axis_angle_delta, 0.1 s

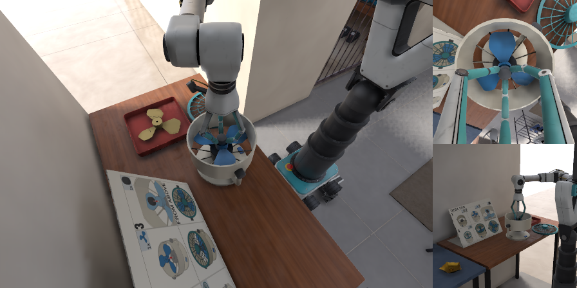R 499 -120 915, 0 0 -100, -100 -5 0, 25, tips 0 -19 199, 17 9 199, -16 10 199. Camera 680 168 1414, -26 -47 -84, -86 51 -2

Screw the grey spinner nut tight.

position: 0.0 0.1 0.1; rotation: 0.00 0.00 -1.00 34.0; gripper: 1.0; thumb: 0.0 1.2 -0.4; index: -1.6 -0.7 -0.6; middle: 1.4 -1.3 -0.6
